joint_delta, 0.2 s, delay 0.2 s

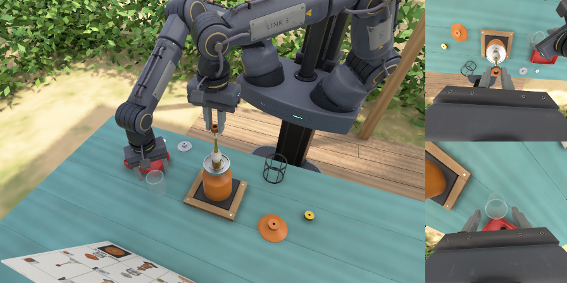R joints 0 64 -3 55 -19 62 -49, 640 -211 98, 0 0 -100, 84 -54 0, 70. L joints -30 51 5 61 -21 80 52, 532 -45 296, 0 0 -100, 22 -98 0, 21. Torso joints 540. Base. Camera 894 230 710, -55 -43 -72, -59 81 -4

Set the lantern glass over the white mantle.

R505514499497499488499500 L513520498544491437510496
